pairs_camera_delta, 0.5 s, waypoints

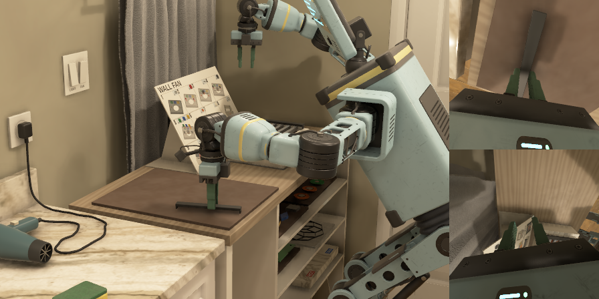R 79 -311 2607, -1 96 29, 99 4 -10, 32. L -32 142 1900, 0 96 28, 21 -28 94, 19. Base. Camera 706, 0 -96 -28

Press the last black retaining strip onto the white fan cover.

R: position x=+0 y=+0 z=+0 | L: position x=+14 y=-49 z=+28 rotation rx=+0.0 ry=+1.4 rz=+0.2 grip=-19 | base forward=+0 left=+0 turn_left=+0.0
